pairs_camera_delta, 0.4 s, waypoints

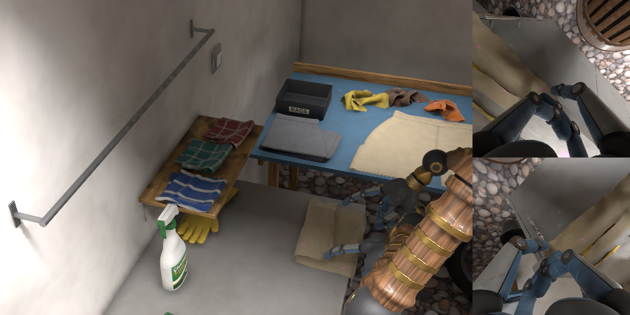R 446 208 1902, -56 68 47, -81 -57 -14, 113, tips 0 -20 177, -25 0 112, 0 113 177, 17 0 145. L 368 342 1709, -30 58 76, 87 50 -3, 105, tips 0 12 177, -25 0 112, 0 -113 177, 17 0 144. Base. Camera 2206, -1 -81 -59

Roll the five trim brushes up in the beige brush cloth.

R: position x=+1 y=+1 z=-7 rotation rx=+6.0 ry=-9.1 rz=-8.4 grip=-1 thumb thumb_x=+0 thumb_y=+0 thumb_z=+0 index index_x=-1 index_y=+0 index_z=+2 middle middle_x=+0 middle_y=-1 middle_z=+0 ring ring_x=+8 ring_y=+0 ring_z=-11 | L: position x=+2 y=-5 z=+0 rotation rx=-2.5 ry=+8.0 rz=+9.2 grip=-1 thumb thumb_x=+0 thumb_y=+0 thumb_z=+0 index index_x=-1 index_y=+0 index_z=+2 middle middle_x=+0 middle_y=+0 middle_z=+0 ring ring_x=+8 ring_y=+0 ring_z=-11 | base forward=+0 left=+0 turn_left=+0.0
